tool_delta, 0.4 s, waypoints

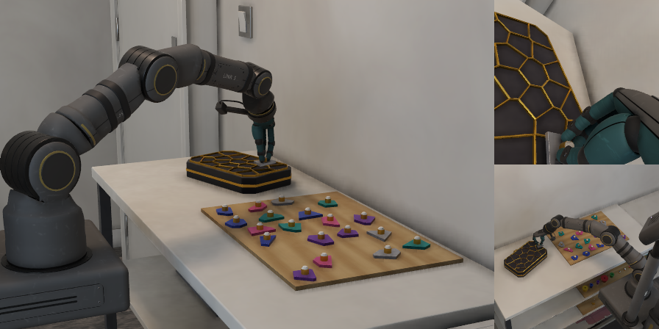R 33 436 1816, 0 100 0, 32 0 95, 6, tips 12 29 105, 18 47 106, 4 47 105. Base. Camera 513, 0 24 97, 100 1 0

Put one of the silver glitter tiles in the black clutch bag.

R501501511500500500494t501509497i499494498m499497499 B500500500
